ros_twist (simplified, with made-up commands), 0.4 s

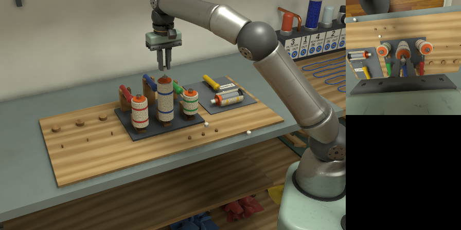R 595 -107 265, 0 0 -100, 71 71 0, 15. Base. Camera 144 995 825, 30 -79 -54, -94 -35 -1

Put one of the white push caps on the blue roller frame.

twist: {linear: {x: -0.002, y: -0.001, z: -0.024}, angular: {x: 0.00, y: 0.00, z: 0.00}}
gripper: {position: 0.008}
cmd_vel: {linear: {x: 0.000, y: 0.000}, angular: {z: 0.000}}
